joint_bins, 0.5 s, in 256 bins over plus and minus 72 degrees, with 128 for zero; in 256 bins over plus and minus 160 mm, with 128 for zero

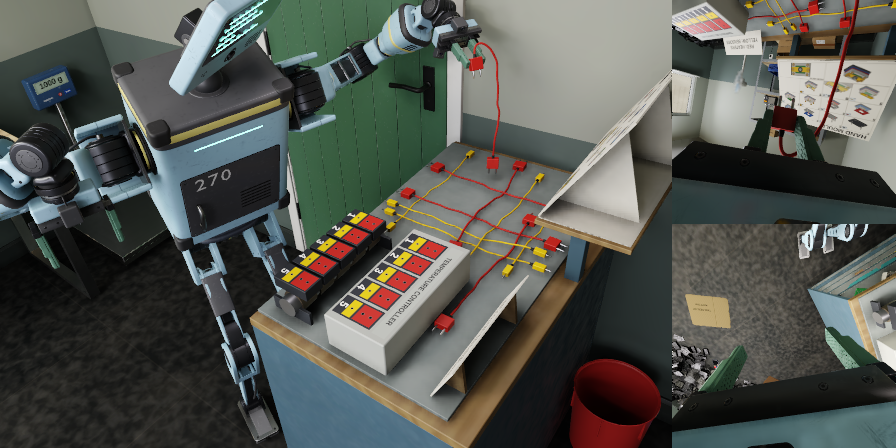R joints 137 77 -79 124 -63 115 -126, 321 -366 311, 0 0 -100, 0 100 0, 110. L joints 132 129 -74 108 125 -66 -33, 282 613 366, 91 -22 -36, 23 97 0, 31. Torso joints 449. Base. Camera 1303 -342 936, -71 36 -60, 52 85 -11

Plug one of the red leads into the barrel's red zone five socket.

129 128 127 128 128 128 128 255 111 109 153 145 122 131 163 42 128 128 128 128
